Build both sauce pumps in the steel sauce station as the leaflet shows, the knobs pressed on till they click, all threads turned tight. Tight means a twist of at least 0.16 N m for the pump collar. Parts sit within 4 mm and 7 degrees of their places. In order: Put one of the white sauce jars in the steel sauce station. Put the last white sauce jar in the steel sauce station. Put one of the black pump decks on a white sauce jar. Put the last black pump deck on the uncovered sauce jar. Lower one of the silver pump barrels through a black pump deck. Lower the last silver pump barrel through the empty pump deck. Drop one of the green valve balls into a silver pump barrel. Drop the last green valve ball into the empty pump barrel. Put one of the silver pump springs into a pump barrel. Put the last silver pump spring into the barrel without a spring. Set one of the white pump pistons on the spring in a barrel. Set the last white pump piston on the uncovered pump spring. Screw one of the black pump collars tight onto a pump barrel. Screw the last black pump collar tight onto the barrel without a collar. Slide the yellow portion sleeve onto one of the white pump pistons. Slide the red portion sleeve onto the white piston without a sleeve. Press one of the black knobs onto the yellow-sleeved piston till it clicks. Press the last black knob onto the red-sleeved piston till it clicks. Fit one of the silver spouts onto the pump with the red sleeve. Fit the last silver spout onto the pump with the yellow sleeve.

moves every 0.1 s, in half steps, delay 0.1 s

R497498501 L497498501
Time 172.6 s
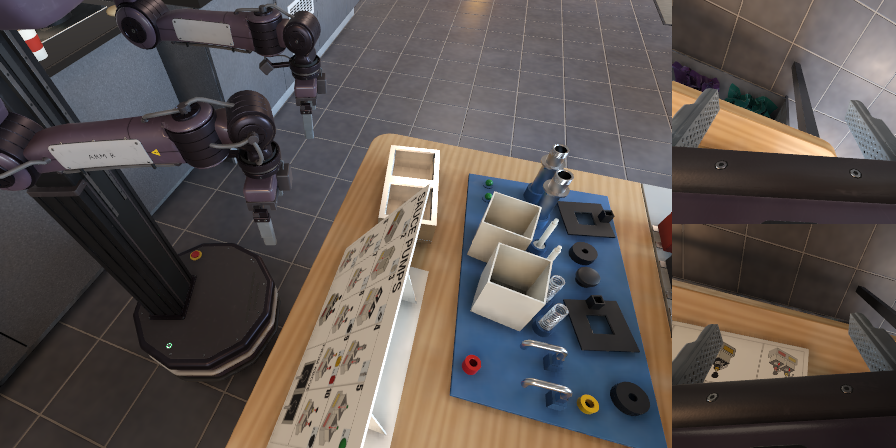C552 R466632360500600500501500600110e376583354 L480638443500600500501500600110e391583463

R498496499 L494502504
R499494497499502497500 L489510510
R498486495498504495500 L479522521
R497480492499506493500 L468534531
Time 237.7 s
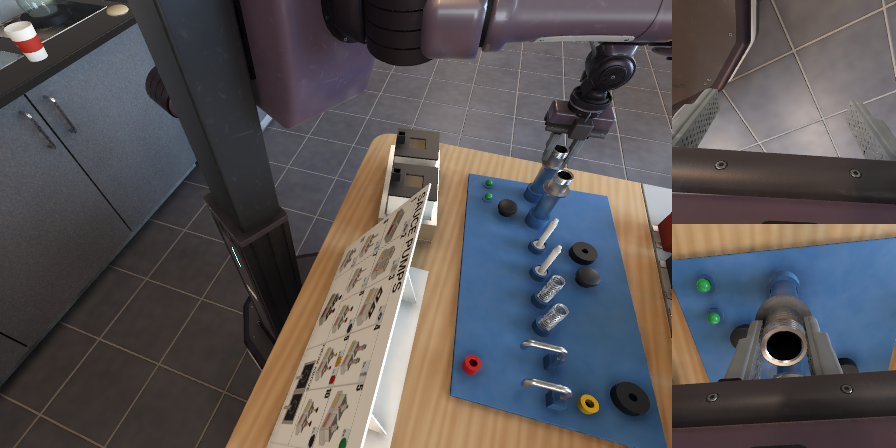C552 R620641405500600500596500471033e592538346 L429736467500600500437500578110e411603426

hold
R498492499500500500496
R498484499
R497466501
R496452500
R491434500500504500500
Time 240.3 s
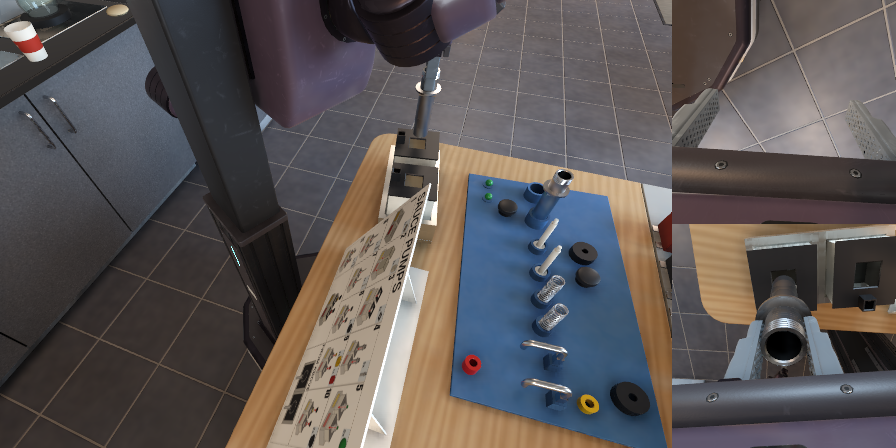C552 R545603422500600500480500402033e585507366 L429736467500600500437500578110e411603426

hold
hold
R499508497
R501520498
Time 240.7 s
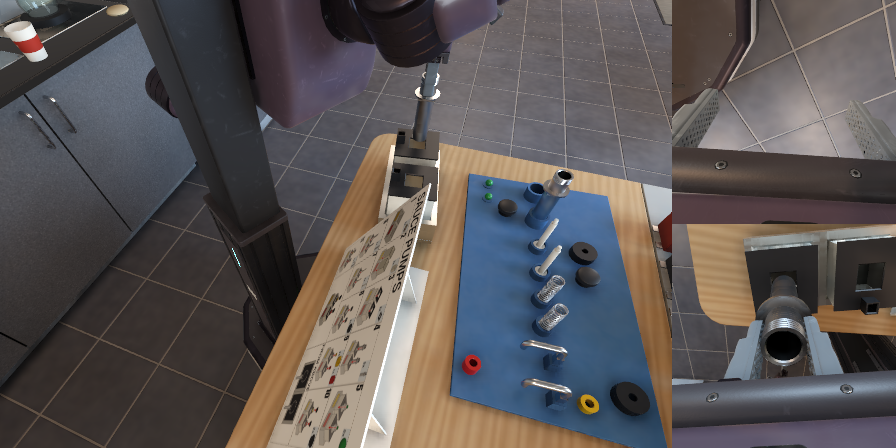C552 R545605422500600501480501402033e585507367 L429736467500600500437500578110e411603426

R501522498
R498520499
R498522499
R499528497
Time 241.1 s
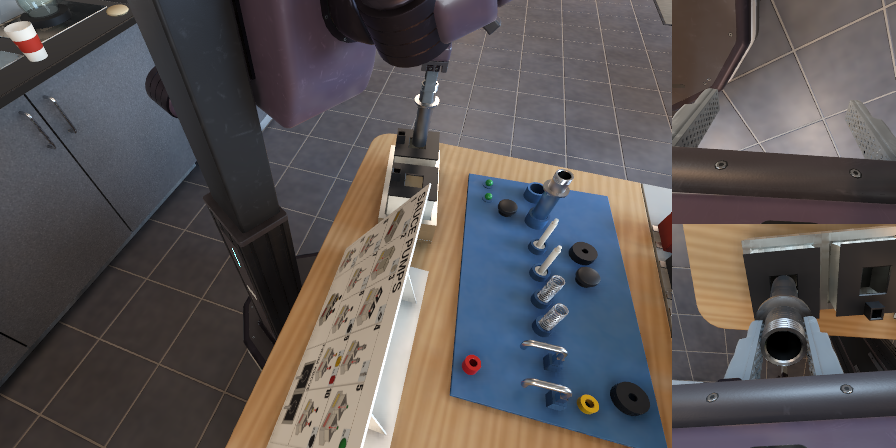C552 R545609422500600501480501402033e586510369 L429736467500600500437500578110e411603426

R499538497e501516521
R499548497
R498554499
R498556499
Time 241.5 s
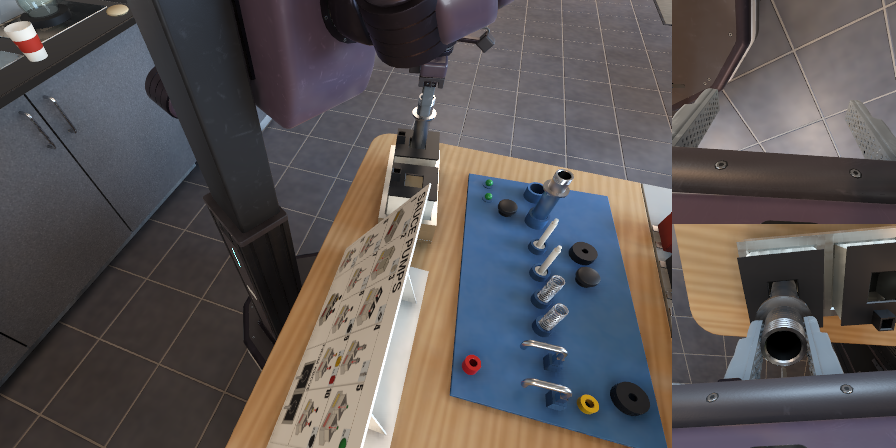C552 R545618422500600500480500402033e587514373 L429736467500600500437500578110e411603426

R498554499
R499550497
R499542497e502524519
R499532497e499516517
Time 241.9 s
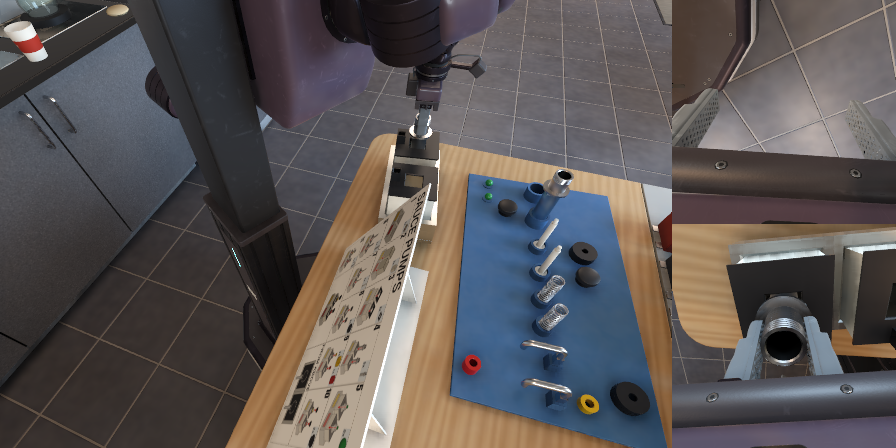C552 R545631423500600500480500402033e589522378 L429736467500600500437500578110e411603426

R499524497
R499516497
R499506497
hold
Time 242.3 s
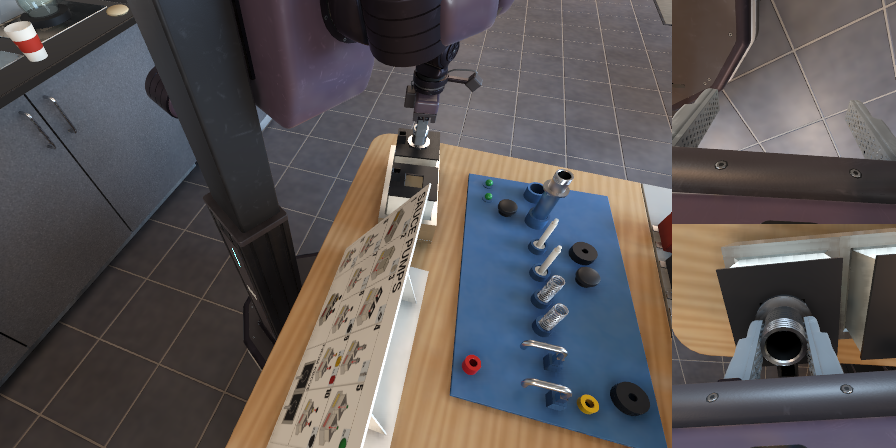C552 R545637422500600500480500402033e589525380 L429736467500600500437500578110e411603426

hold
hold
R501500498498502499521
hold
hold
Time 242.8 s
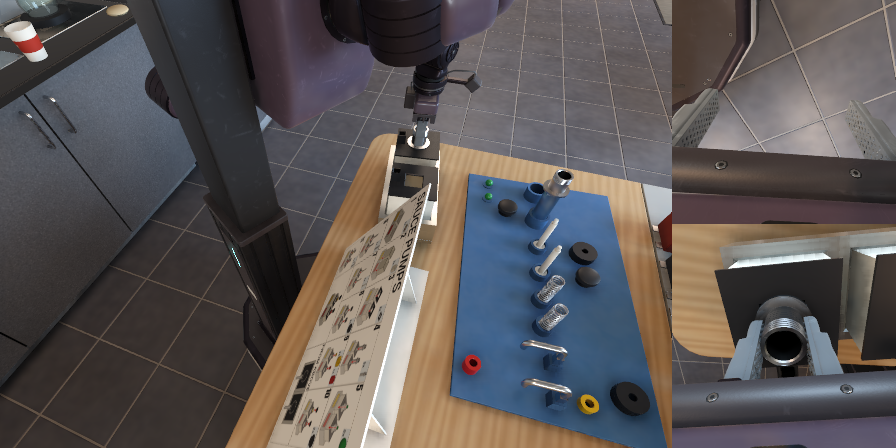C552 R545637422500600500479500402033e589525381 L429736467500600500437500578110e411603426

hold
hold
hold
hold
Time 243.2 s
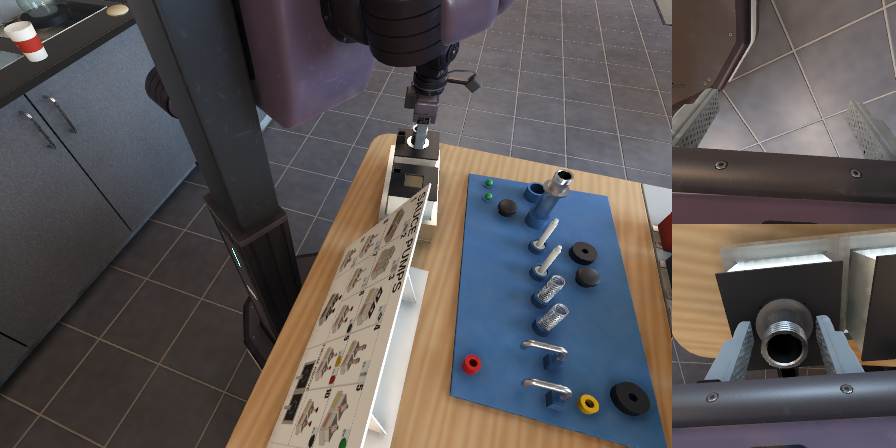C552 R545637422500600500479500402054e589525381 L429736467500600500437500578110e411603426

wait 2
R498492499
R498484499
R499472497
R499460497
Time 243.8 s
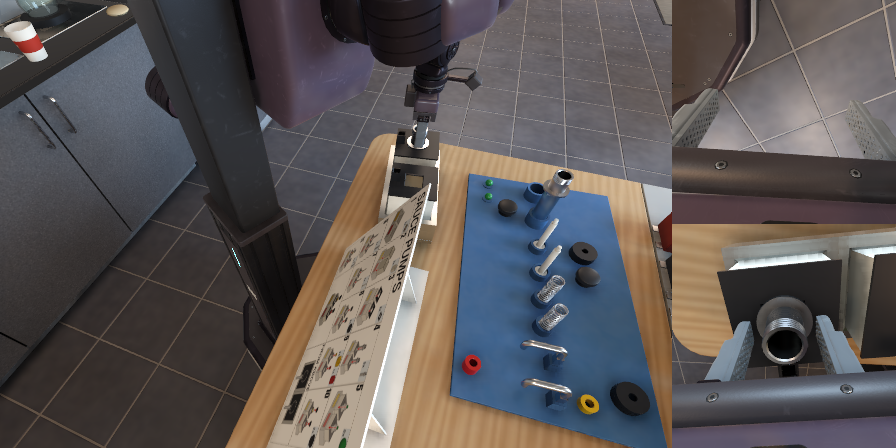C552 R545635422500600499479499402054e589523380 L429736467500600500437500578110e411603426

R498454499
R499456497
R499468497
R498480499
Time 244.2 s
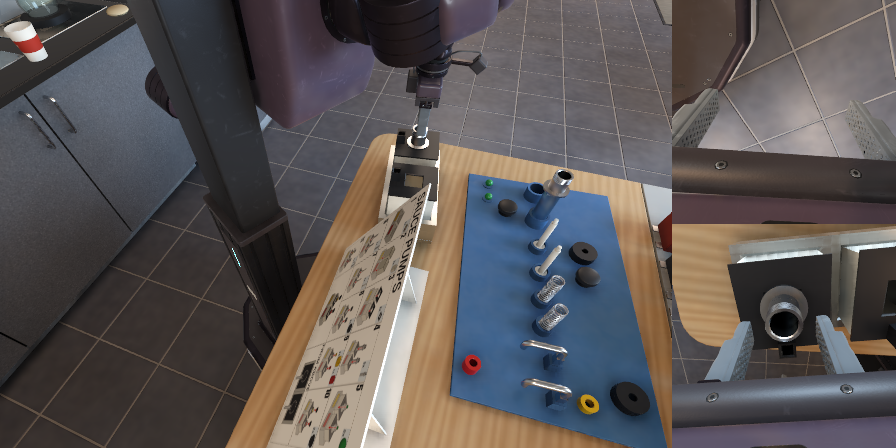C552 R545626422500600500479500402054e588518376 L429736467500600500437500578110e411603426

R498490499
hold
hold
hold
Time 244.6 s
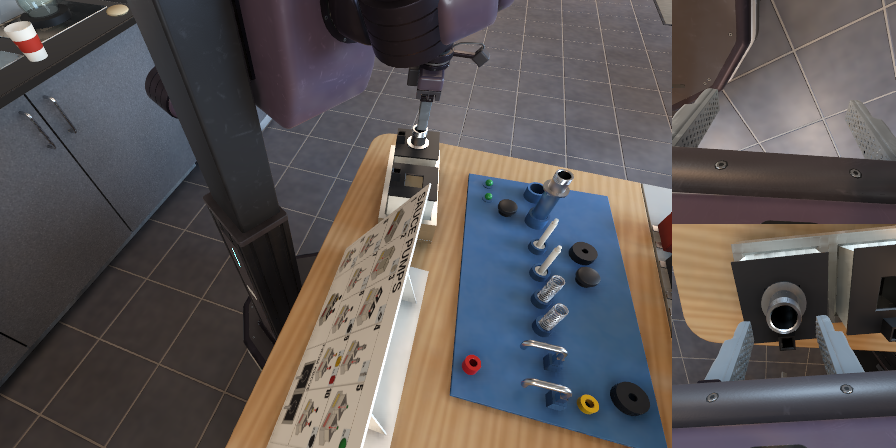C552 R545624422500600500479500402054e588518376 L429736467500600500437500578110e411603426

hold
R499500497
hold
R499500497
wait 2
B499499496
B495497483
B490493466
B485490451
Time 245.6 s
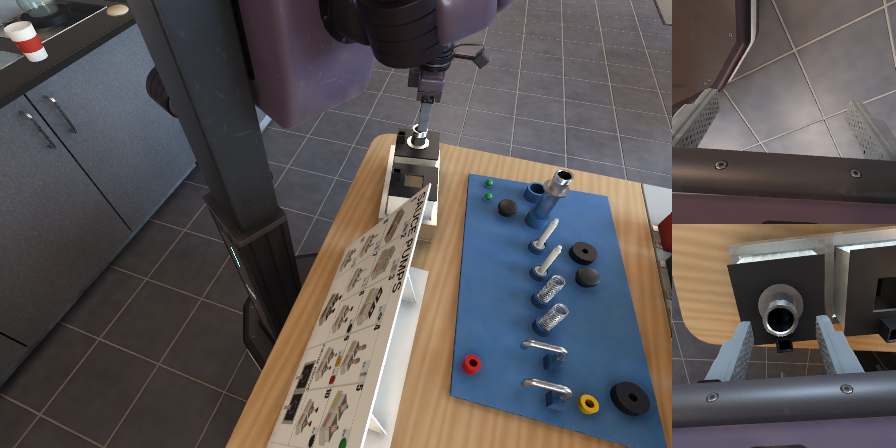C552 R546624420500600499477499403054e587518372 L430736467500600500439500579110e411603426

B482488441
B480488437
B481489439
B484490447
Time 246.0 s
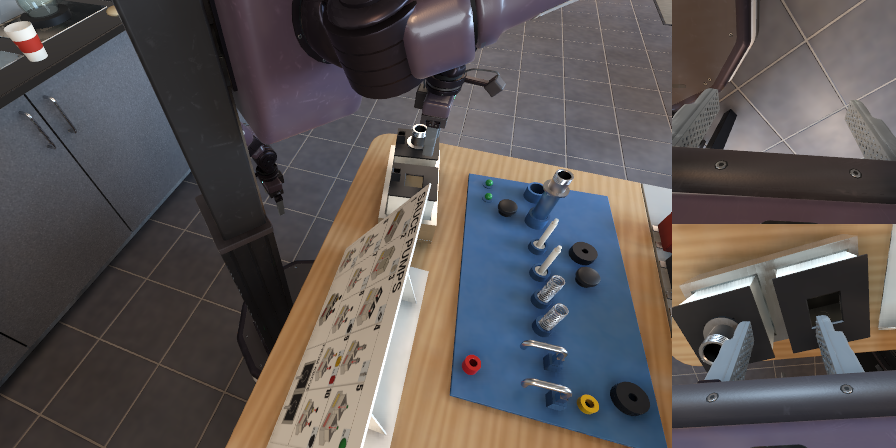C552 R546624398500600500461500408054e579518344 L440736463500600500453500588110e414603427

B488492460
B493496478
hold
hold
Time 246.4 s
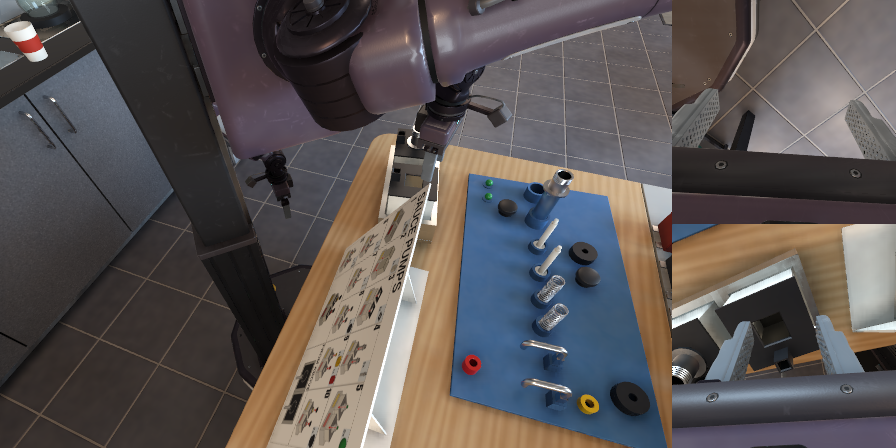C552 R543624382500600500450500414054e570518325 L447736460500600500464500593110e417603427

hold
hold
hold
hold
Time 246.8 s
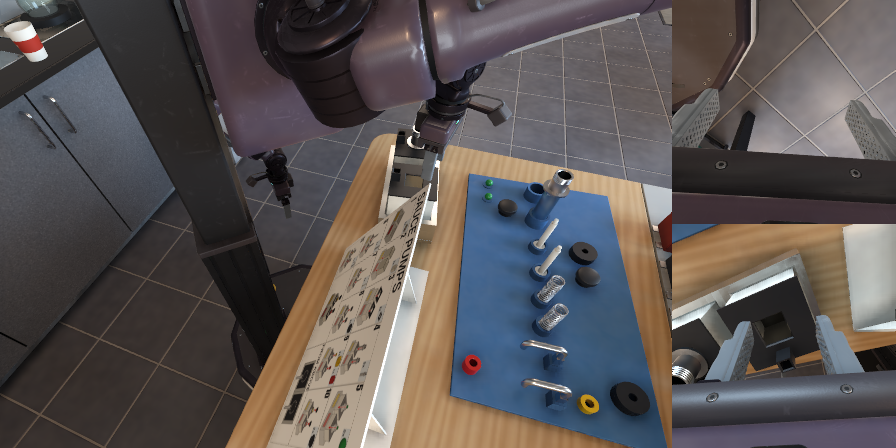C552 R544624383500600499450499414054e570518325 L447736461500600500464500593110e417603428

hold
hold
R509500500
R522500499500498500500
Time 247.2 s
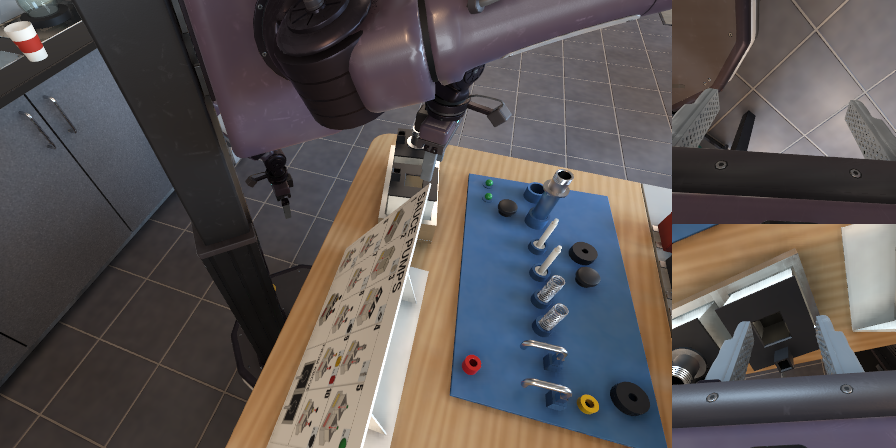C552 R544624383500600500450500413054e570518325 L447736461500600500464500593110e417603428

R545500499500496500500
R567502498500494500500
R587502499500490500500
R601502501501490498500e497498488
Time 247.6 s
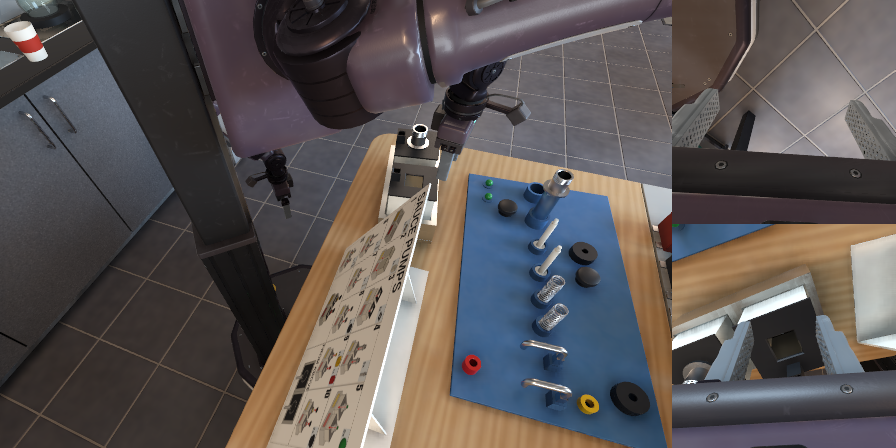C552 R556625383500600499453499412054e570518321 L447736461500600500464500593110e417603428

R607504502501490498500e499496497
R610504501500490500500e502500505
R609504503500490500500e507516508
R607504502501488498500e510526511
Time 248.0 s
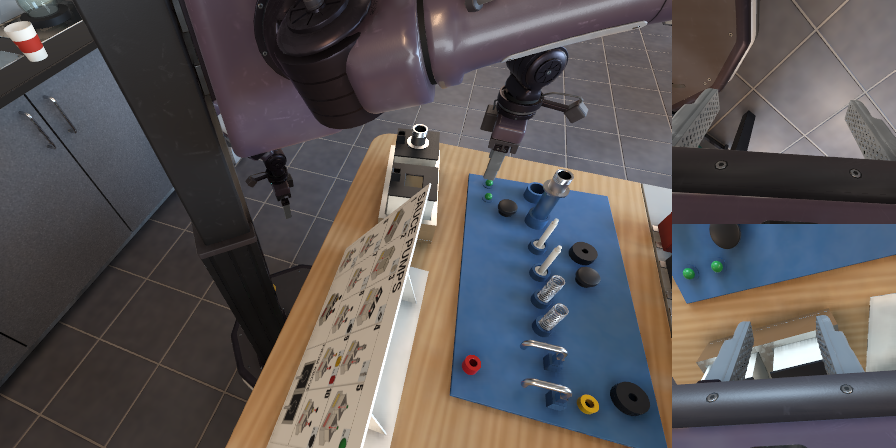C552 R577625384499600500459499409054e570518321 L447736461500600500464500593110e417603428

R608502500501488498500e509522522
R606502499501490498500e510524527
R590502500501492498500e510526531
R572502501500494500500
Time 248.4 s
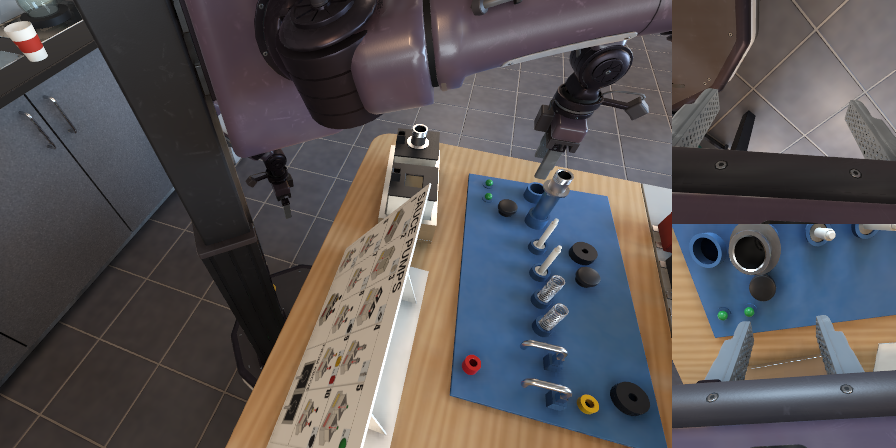C552 R604627385500600500468500405054e572525326 L447736461500600500464500593110e417603428

R550500501501494498500
R529500500
R512498497
hold
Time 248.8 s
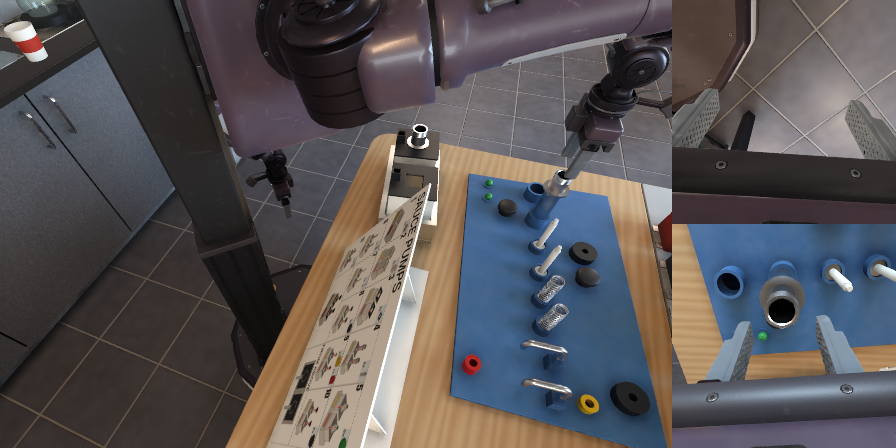C552 R614627385500600500471500404054e573526330 L447736461500600500464500593110e417603427

hold
hold
hold
hold
R499510502
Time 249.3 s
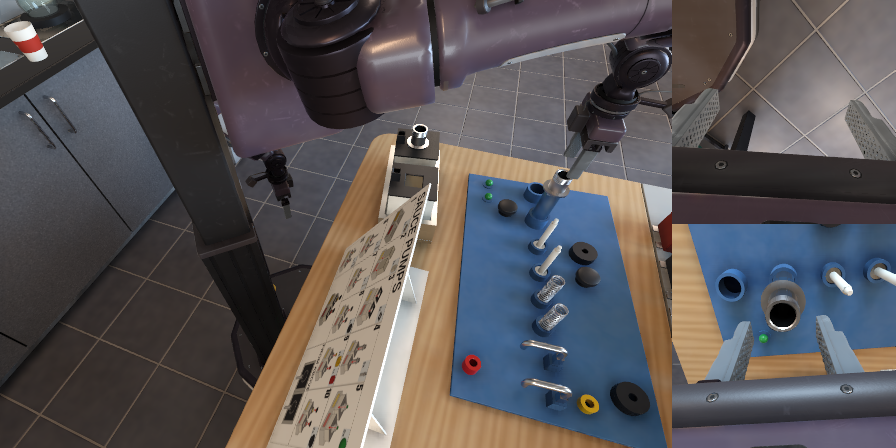C552 R614627385500600500471500404054e573526330 L447736461500600500464500593110e417603427

R499524502
R497536501498498499500
R498542499e506540510
R498540499500500500500
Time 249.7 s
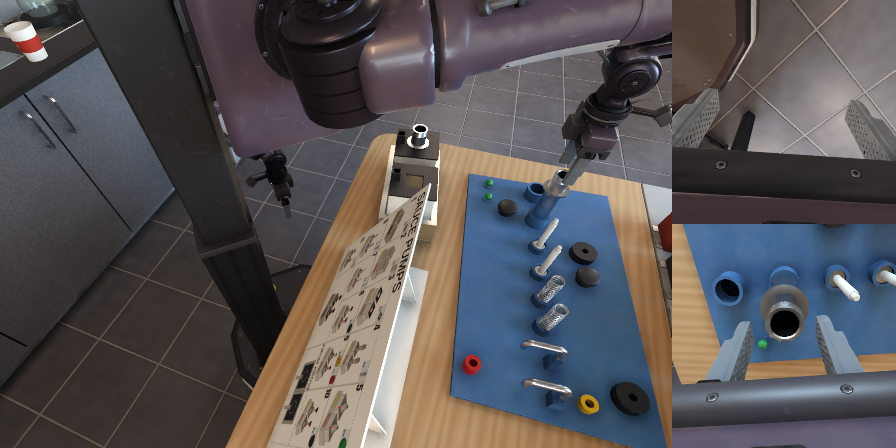C552 R614633386500600500472500404054e573529332 L447736461500600500464500593110e417603427

R499534497
R498524499
R498516499
R498508499
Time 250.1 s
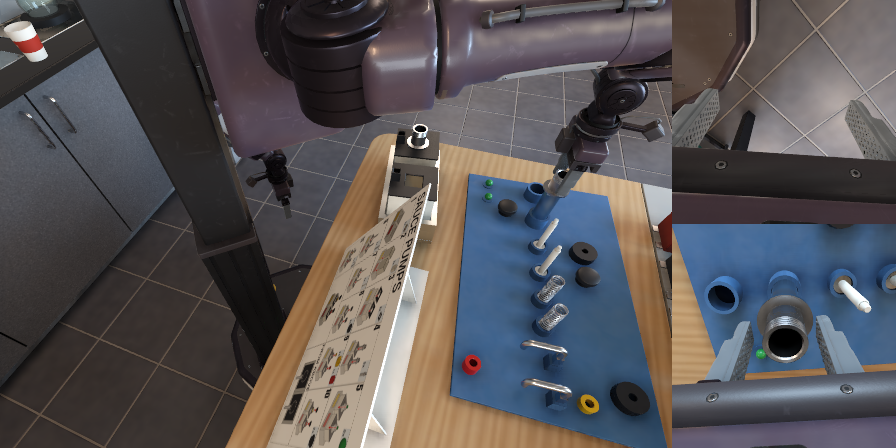C552 R614640385500600500472500404054e574536333 L447736461500600500464500593110e417603428

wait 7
R498498499500500500475
hold
hold
hold
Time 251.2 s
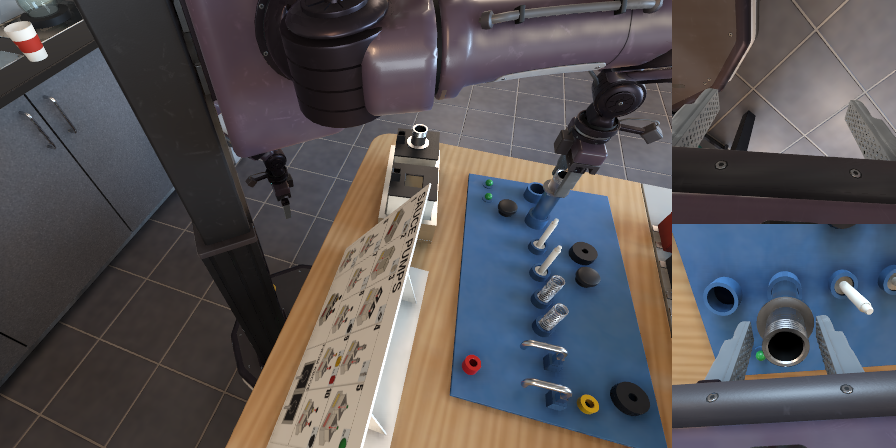C552 R614641385500600500472500404054e574536333 L447736461500600500464500593110e417603428

hold
R498498499
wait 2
R497494501
R497486501
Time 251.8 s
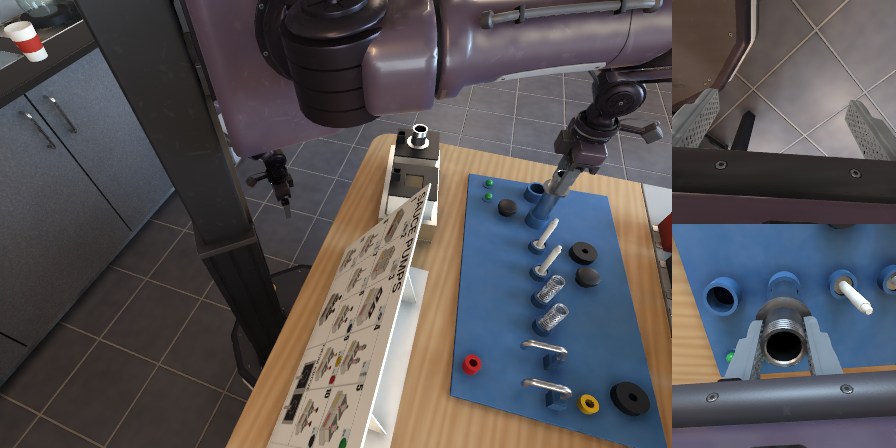C552 R614641385500600499472500404033e574536333 L447736461500600500464500593110e417603428

R498472499
R498456499
R494440499
R487428499
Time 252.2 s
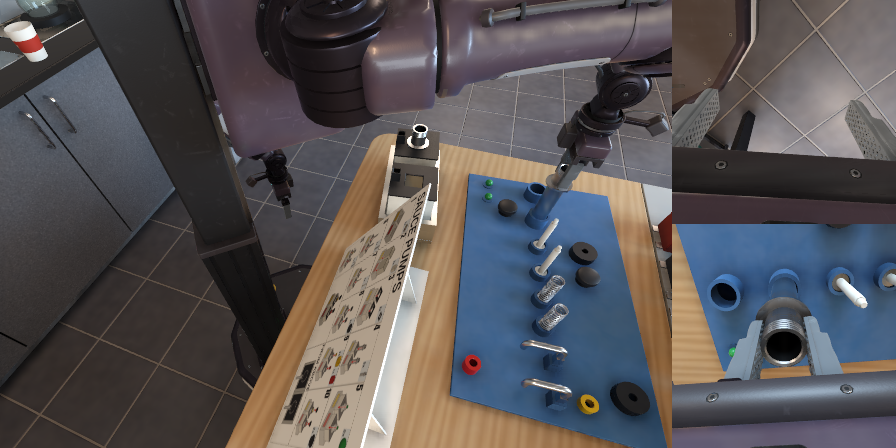C552 R614634386500600500472500404033e573531331 L447736461500600500464500593110e417603428

R473420501
R450420503500498500500
R426420507e485452471
R406418507500498500500e481450469
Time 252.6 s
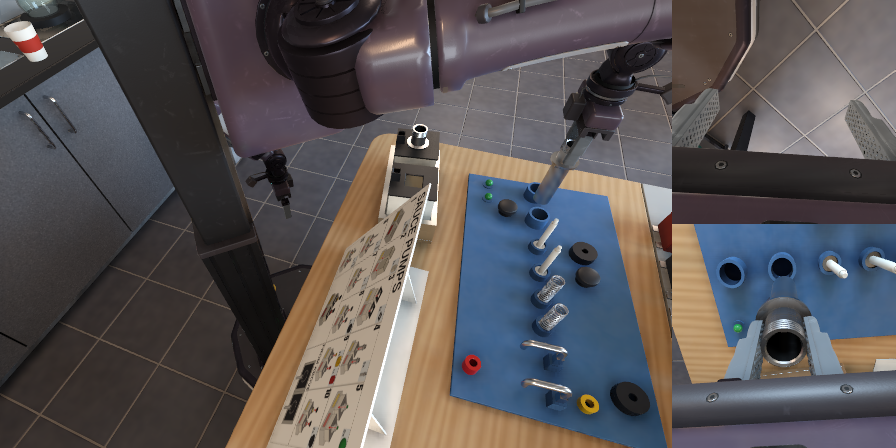C552 R606617386501600500473500404033e571521324 L447736461500600500464500593110e417603428

R393422507499496502500e477444474
R387432509e474438481
R386446508499498502500e472442489
R385462510499496502500e481464493
